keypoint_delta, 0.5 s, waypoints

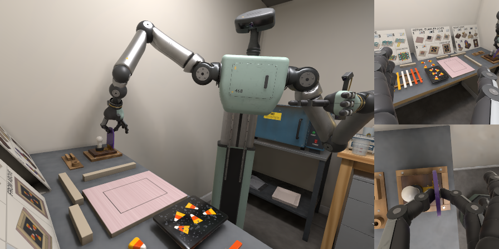R -379 211 875, -29 89 35, 72 -4 70, 1, tips 0 -9 144, 23 77 145, 0 10 146, -23 78 145. L 388 -8 520, -94 7 -32, -32 5 95, 126, tips 0 76 145, 23 -74 147, 0 -74 147, -23 -74 147. Base. Camera 338, 1 17 99, 100 -8 0

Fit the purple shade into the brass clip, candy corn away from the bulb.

R500511500503499503496500496t500528483m500456466r500500501 L500500500500500500500500500 B500500500
